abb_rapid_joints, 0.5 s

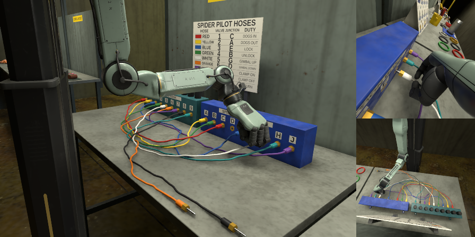R joints -6 -3 96 -31 -76 79, 535 -46 54, 14 11 -98, 39 -92 -5, 0, tips 22 42 128, 25 68 130, 8 52 86, -13 49 77. Torso joints 813. Base. Camera 69 -822 415, 24 93 -29, 97 -25 0
MoveAbsJ [-5.6,-2.7,96.0,-31.0,-75.7,79.5], vmax, fine, tool0;
g_MoveTo 0.0;
Set_thumb [22.2,41.8,128.0];
Set_index [24.5,68.3,130.0];
Set_middle [8.3,51.6,86.4];
Set_ring [-13.4,48.6,76.8];
Set_torso [813.3];
Set_base [0.0,0.0,0.0];

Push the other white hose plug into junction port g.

MoveAbsJ [-5.6,-2.7,95.7,-30.8,-75.2,79.6], vmax, fine, tool0;
Set_thumb [24.3,58.1,121.0];
Set_index [28.2,52.8,122.0];
Set_middle [8.3,52.5,84.6];
Set_ring [-13.4,48.5,75.1];
Set_base [-0.2,0.0,0.0];
